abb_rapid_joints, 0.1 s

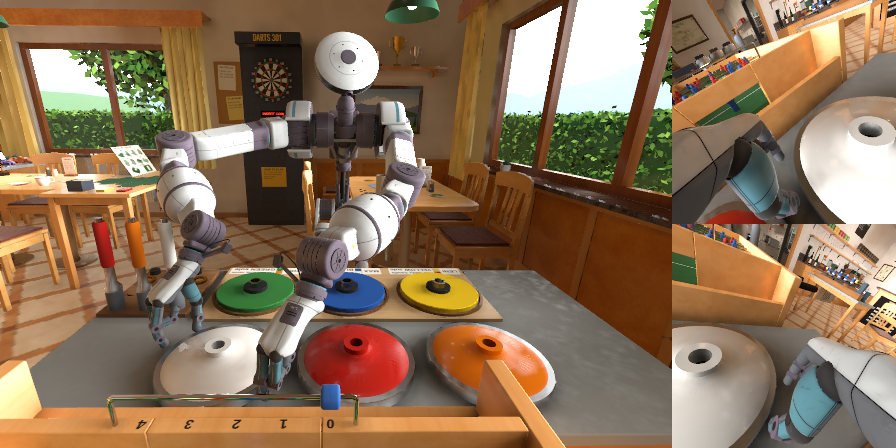R joints 108 56 -102 89 -138 57 -81, 845 -412 33, 10 12 -99, 77 -64 0, 36, tips 21 19 153, 21 97 155, 9 54 93. L joints 100 -2 -78 35 63 -44 23, 988 -159 32, -5 -13 -99, -94 34 0, 35, tips 21 -20 153, 21 -96 155, 8 -54 93. Torso joints 407. Base. Camera 1502 -51 505, -96 1 -29, 1 100 1
T_ROB_R: MoveAbsJ [107.9,55.8,-102.5,89.5,-138.2,57.0,-81.4], vmax, fine, tool0;
T_ROB_R: g_MoveTo 35.8;
T_ROB_R: Set_thumb [21.2,19.2,153.3];
T_ROB_R: Set_index [21.3,96.5,154.8];
T_ROB_R: Set_middle [8.6,54.3,93.3];
T_ROB_L: MoveAbsJ [99.8,-1.7,-78.3,35.4,63.1,-43.6,22.6], vmax, fine, tool0;
T_ROB_L: g_MoveTo 34.7;
T_ROB_L: Set_thumb [21.2,-20.1,153.2];
T_ROB_L: Set_index [21.3,-96.2,154.8];
T_ROB_L: Set_middle [8.4,-54.1,92.6];
Set_torso [406.6];
Set_base [0.0,0.0,0.0];

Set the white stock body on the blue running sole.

T_ROB_R: MoveAbsJ [107.0,55.3,-102.6,88.7,-139.1,56.4,-80.6], vmax, fine, tool0;
T_ROB_R: g_MoveTo 36.2;
T_ROB_R: Set_thumb [21.3,19.5,153.3];
T_ROB_R: Set_index [21.3,95.8,154.8];
T_ROB_R: Set_middle [8.3,54.3,93.7];
T_ROB_L: MoveAbsJ [100.0,-2.3,-80.7,33.9,65.1,-41.9,22.4], vmax, fine, tool0;
T_ROB_L: g_MoveTo 35.0;
T_ROB_L: Set_thumb [21.2,-19.7,153.2];
T_ROB_L: Set_index [21.3,-96.3,154.8];
T_ROB_L: Set_middle [8.4,-54.1,92.7];
